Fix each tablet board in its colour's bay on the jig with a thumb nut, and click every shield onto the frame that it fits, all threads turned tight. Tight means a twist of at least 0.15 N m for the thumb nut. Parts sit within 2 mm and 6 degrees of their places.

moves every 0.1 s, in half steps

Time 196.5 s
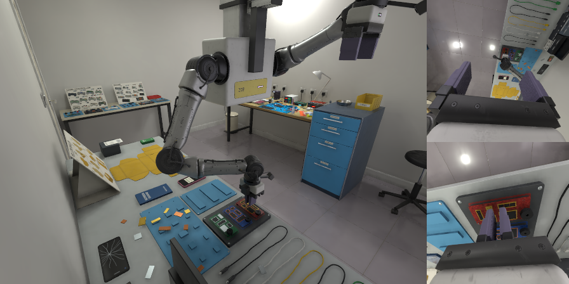C524 R541651429500600500561500421015e460593425 L597506400500600500420500440094e637473470

R531498437
R522506451
R513512468
R506518486
R501520496
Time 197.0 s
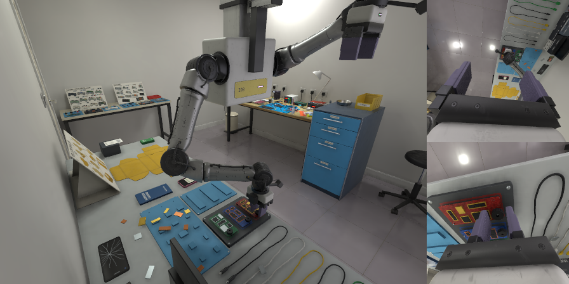C524 R546653418500600500561500421031e466593420 L597506400500600500420500440094e637473470

R500516500
hold
hold
R500500500499500501482
hold
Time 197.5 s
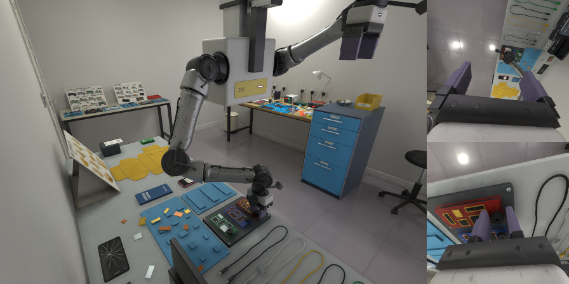C524 R546655418500600500561500421031e466593421 L597506400500600500420500440094e637473470

hold
hold
hold
hold
hold
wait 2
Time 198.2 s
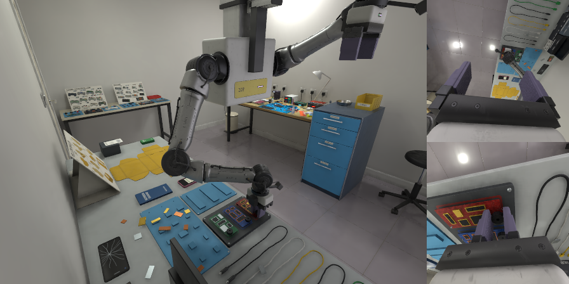C524 R546655418499600500561500421022e466593421 L597506400500600500420500440094e637473470

R501500499499516499500
R501500499499532499500
R501500499500540500500
R501500499500542500500e499516528
R501500499500542500500
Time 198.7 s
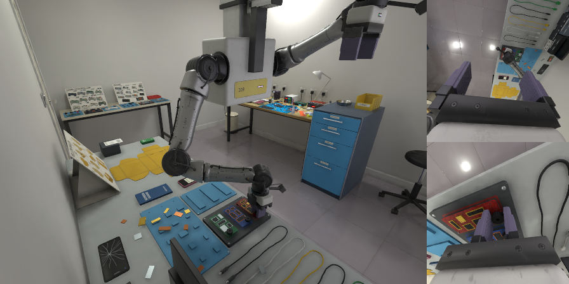C524 R546655418500600500541500409023e466595425 L597506400500600500420500440094e637473470

R501500499500538500500
R501500499500526500500
hold
hold
hold
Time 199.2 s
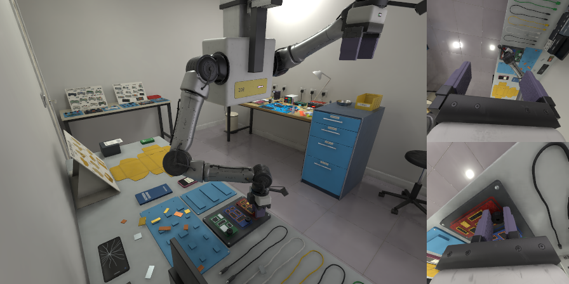C524 R546655418500600500524500403023e466597428 L597506400500600500420500440094e637473470

R500500497499516499500
R500500497499532499500
R501500499500538500500
R501500499500538500500
R500500497500538500500
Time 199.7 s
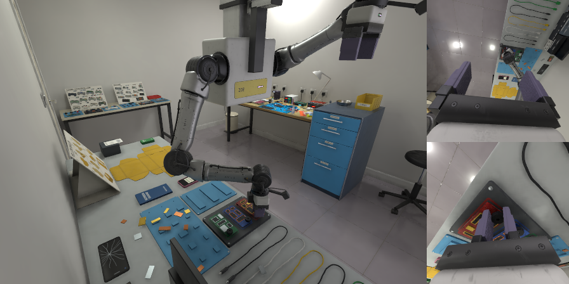C524 R546655418500600500500500400022e466599432 L597506400500600500420500440094e637473470

R500500497500538500500
R501500499500526500500
hold
hold
hold
hold
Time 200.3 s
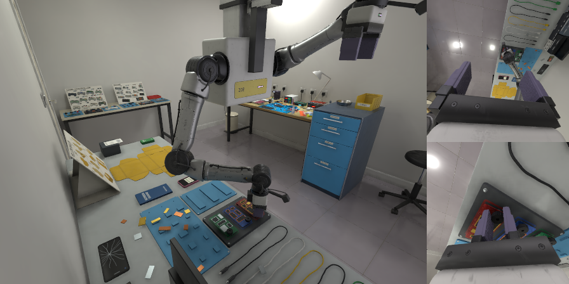C524 R546655419500600500483500401022e466600435 L597506400500600500420500440094e637473470

hold
hold
R500500497500504500510
R500500497500502500509
hold
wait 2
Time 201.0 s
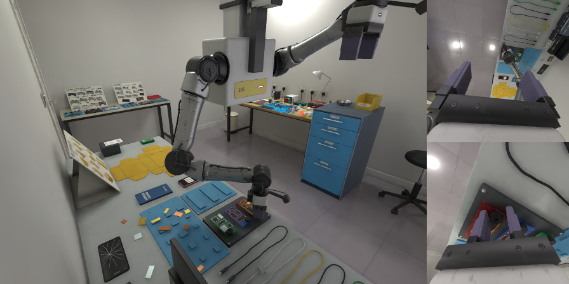C524 R546655418500600500482500402031e466600435 L597506400500600500420500440094e637473470

hold
hold
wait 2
R497478500497510500500
R487458498494522500494
R453462492493536498500
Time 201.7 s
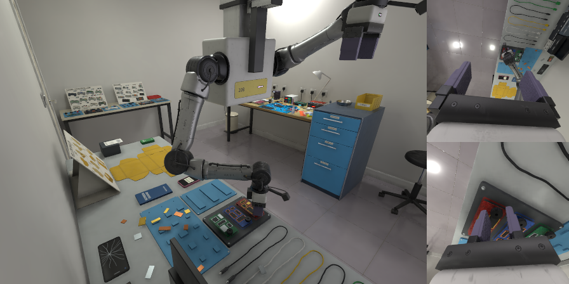C524 R545650418500600498475498403031e465600436 L598506400500600500420500440094e637473470

R414478486493546498500
R384492481492552497500
R377498479490552496500
R377500482490552496500
R379500481492552494500
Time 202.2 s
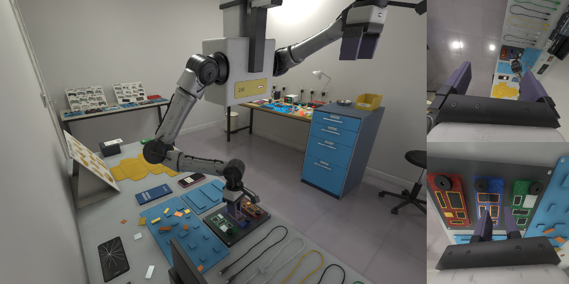C524 R518647414501600491435494424025e441592446 L597506400500600500420500440094e637473470

R377500479492552494500
R376500478492552494500e420442558
R376500481492550491500e428442564
R379500481492550491500
R387504481492548491500
